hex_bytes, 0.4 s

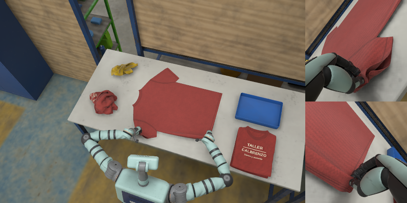R 237 1993 830, 0 100 -1, 34 1 94, 0, tips 14 41 101, 18 48 105, 5 45 104. L -293 1991 883, 0 100 0, -51 0 -86, 0, tips 17 -41 102, 19 -51 106, 5 -44 104. Base. Camera 2877, -8 86 51, 100 9 0

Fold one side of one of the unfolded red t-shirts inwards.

8007D87E4800800800FFF8008008007FE7ED7F67FE7E47FB8088277EA800800800FFF80080080080080080080080080040B800800
